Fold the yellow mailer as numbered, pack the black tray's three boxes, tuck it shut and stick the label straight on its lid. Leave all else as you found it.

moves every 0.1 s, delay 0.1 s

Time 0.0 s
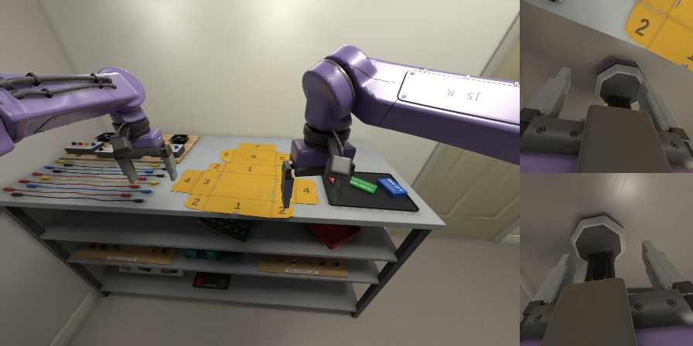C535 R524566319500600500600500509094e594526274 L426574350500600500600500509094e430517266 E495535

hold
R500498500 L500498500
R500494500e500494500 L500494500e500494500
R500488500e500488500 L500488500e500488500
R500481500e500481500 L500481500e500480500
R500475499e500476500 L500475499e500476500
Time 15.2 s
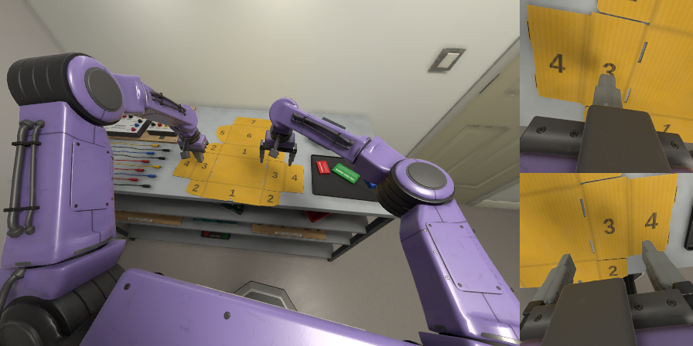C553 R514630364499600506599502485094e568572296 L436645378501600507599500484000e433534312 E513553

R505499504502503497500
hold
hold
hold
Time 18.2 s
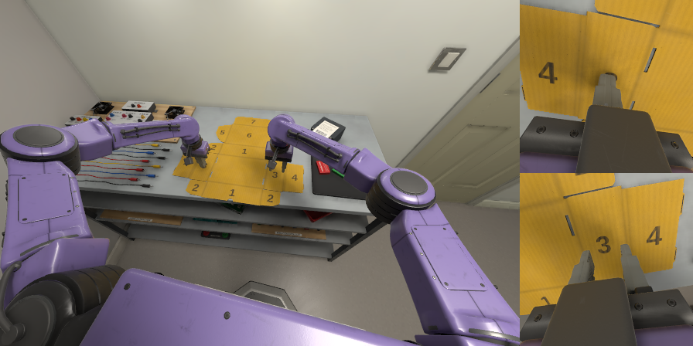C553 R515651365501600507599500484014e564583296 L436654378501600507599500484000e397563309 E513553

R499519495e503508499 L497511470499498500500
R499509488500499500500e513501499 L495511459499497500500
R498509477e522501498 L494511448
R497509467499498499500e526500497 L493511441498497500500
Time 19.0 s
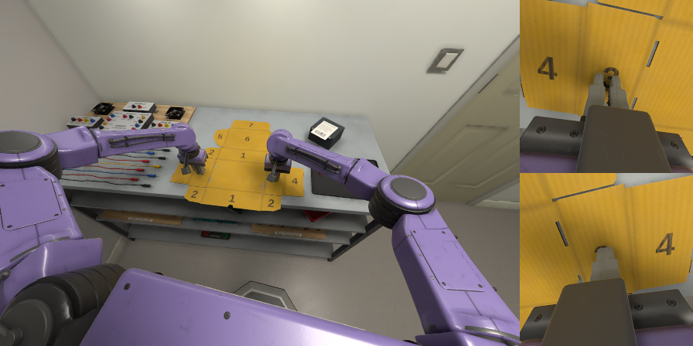C553 R515654363501600508599500485000e567583295 L436654369501600508599500486000e391562304 E513553

hold
R501501501 L501501501
hold
R501503501 L501502501
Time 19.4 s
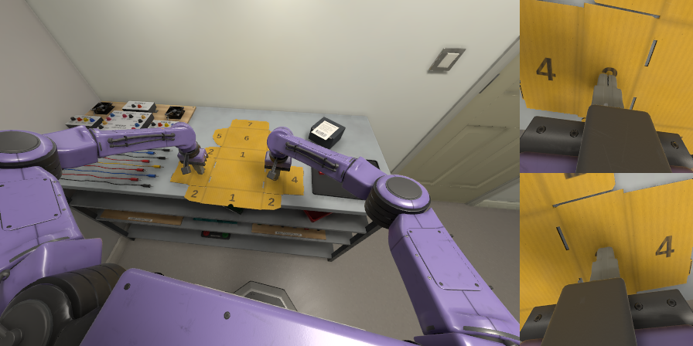C553 R515654363501600508599500485000e567583295 L436654369501600508599500486000e391562304 E513553

R501504500 L501504500
R501505496 L501504496
R500505490 L501504490
R499505481 L499504480
R498505471 L497504470
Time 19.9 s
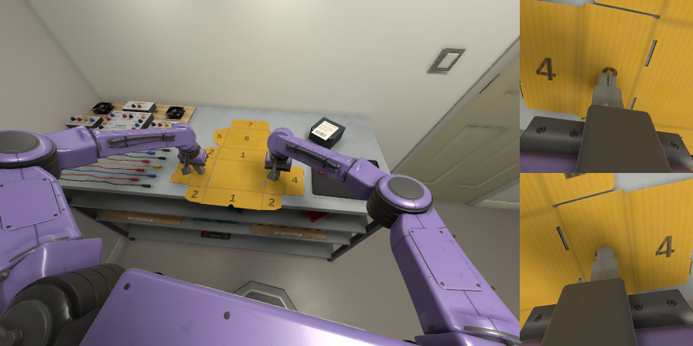C553 R515654361501600508599501485000e570582295 L436654368501600509599500486000e390561303 E513553

R496505463499499500500e525499495 L496504461499499500500
R495505458e523499496 L495504456
R495505457e522499495 L495504456499499500500
R496505461499499500500 L495504459499499500500
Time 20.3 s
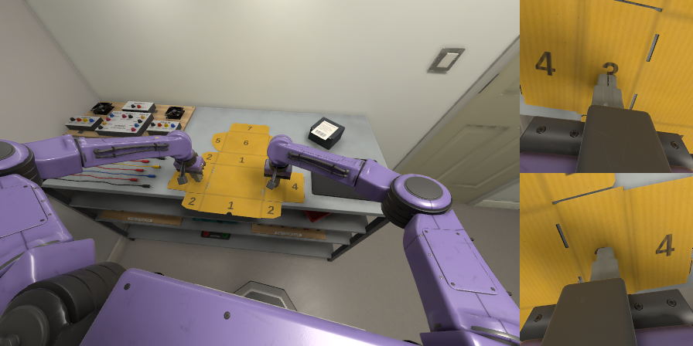C553 R514654350501600509599501485000e578581294 L434654356501600509599500487000e382562295 E513553

R497505467 L496504466
R497505475 L497504474499499500500
R498505483 L499504483
hold
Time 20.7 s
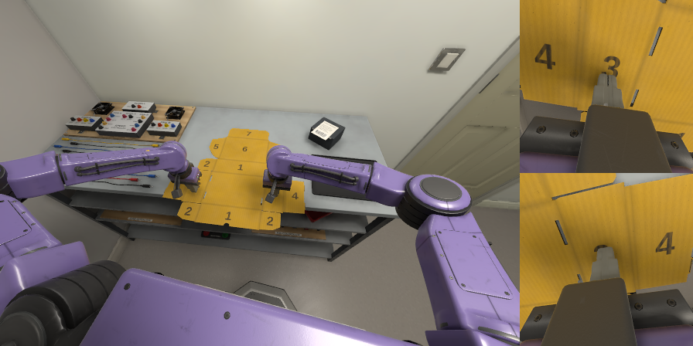C553 R513654341501600509599501486000e581579293 L433654346501600509599500488000e377565288 E513553

L500504496
hold
R500505497
hold
L500505498
R500505497 L500506497498500500500
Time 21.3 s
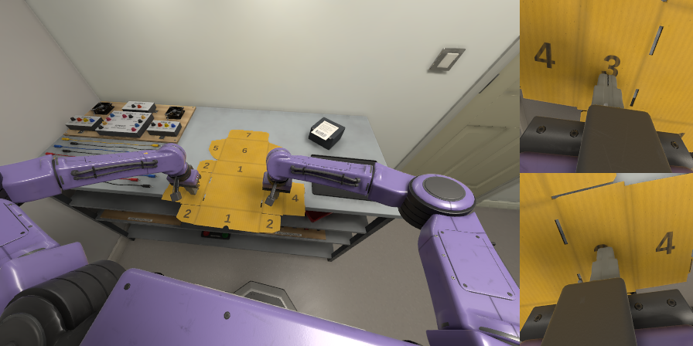C553 R513654339501600508599501486000e582579293 L433654344501600509599500488000e377565288 E513553

R500505496 L500507494497500500500
R500505495 L499507491495500500500e501503502
R499505494 L499507489494500500500e501503502
L499507489493500500500e501502502
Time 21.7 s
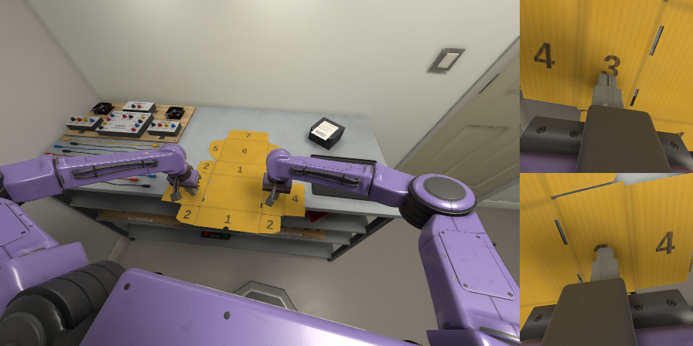C553 R512655339501600508599501486000e582579293 L433655343501600505599500488000e377565288 E513553

R499505495 L498507490
L498506493496500500500
hold
hold
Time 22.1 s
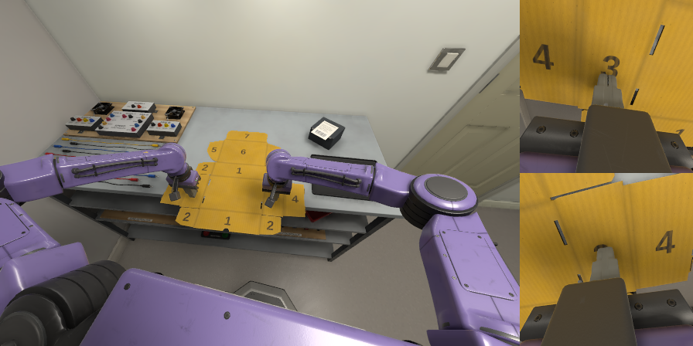C553 R512654338501600508599501486000e582579292 L433655341501600501599500488000e377565288 E513553

hold
R494491500e497498501 L499489496500497494500
R487479503500499500540e490492504 L499475493501494487500
R472477509501499500540e476491508 L500471488503492481500
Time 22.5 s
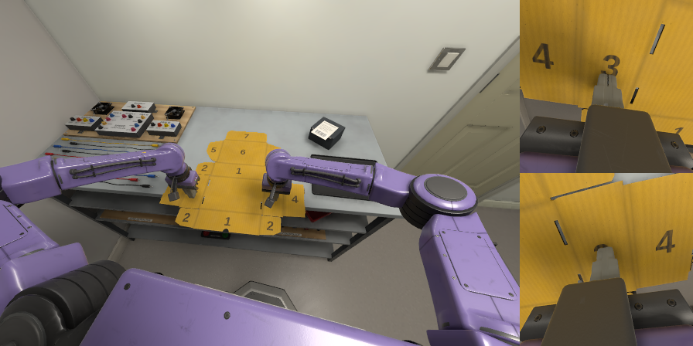C553 R511652338500600508599501486003e581578292 L433652339506600501599494491000e374567283 E513553

R458484513501499499540e460496510 L500479481504492479500
R449494517501499499540e447503510 L501490477504492478500
R445499520501498500540e441506507 L502494476503491478500
R444502521502498500521e436507503 L502497476503491478500
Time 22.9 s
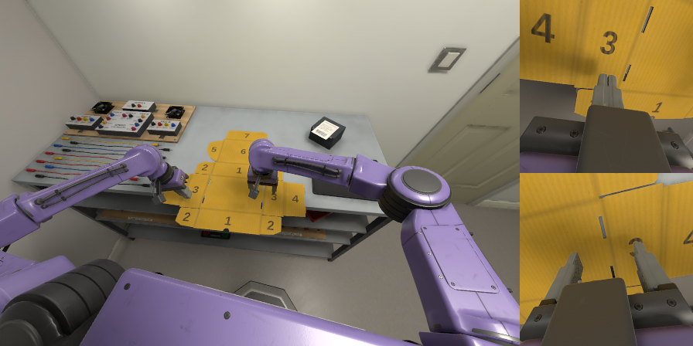C553 R496648343501600508599500488083e566577296 L433646333530595507595470499000e368583261 E513553

R447503519e437509498 L503497474503491479500
R462509512502499500500 L504498471503491479500
R479517506 L504499469503491478500e521537432
R493523502 L506502466503491478500e527530430
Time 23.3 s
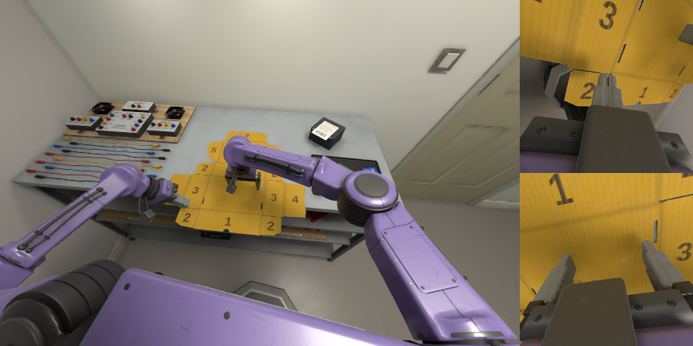C553 R482651348502600510599499489093e549581295 L434645324552584515584447508000e372597239 E513553

R499523501 L508503463503491478500e528516431
R500517500 L509505460503491479500e528500433
L508506460503491479500e527489438
L510511464503491479500e522480450
